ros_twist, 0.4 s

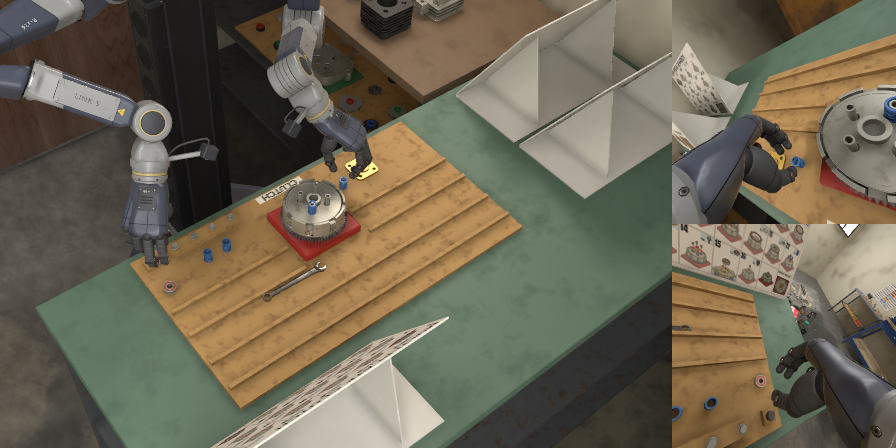R 391 -333 103, 0 0 -100, 76 -64 0, 25, tips 15 27 124, 24 67 125, 6 67 125, -10 40 66, -21 39 60. L 396 80 65, 0 0 -100, -77 -64 0, 25, tips 15 -27 124, 24 -67 125, 6 -66 125, -10 -40 67, -22 -39 60. Base. Camera 1306 -699 1303, -49 42 -76, 61 79 3

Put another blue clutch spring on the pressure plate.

right_twist: {linear: {x: 0.000, y: 0.000, z: 0.000}, angular: {x: 0.00, y: 0.00, z: 0.00}}
right_gripper: {position: 0.024}
right_thumb: {thumb_x: 0.000, thumb_y: 0.000, thumb_z: 0.000}
right_index: {index_x: 0.000, index_y: 0.000, index_z: 0.000}
right_middle: {middle_x: 0.000, middle_y: 0.000, middle_z: 0.000}
right_ring: {ring_x: 0.000, ring_y: 0.000, ring_z: 0.000}
right_little: {little_x: 0.000, little_y: 0.000, little_z: 0.000}
left_twist: {linear: {x: 0.006, y: -0.002, z: -0.062}, angular: {x: 0.00, y: 0.00, z: 0.00}}
left_gripper: {position: 0.025}
left_thumb: {thumb_x: 0.000, thumb_y: 0.000, thumb_z: 0.000}
left_index: {index_x: 0.000, index_y: 0.000, index_z: 0.000}
left_middle: {middle_x: 0.000, middle_y: 0.000, middle_z: 0.000}
left_ring: {ring_x: 0.000, ring_y: 0.000, ring_z: 0.000}
left_little: {little_x: 0.000, little_y: 0.000, little_z: 0.000}
cmd_vel: {linear: {x: 0.000, y: 0.000}, angular: {z: 0.000}}
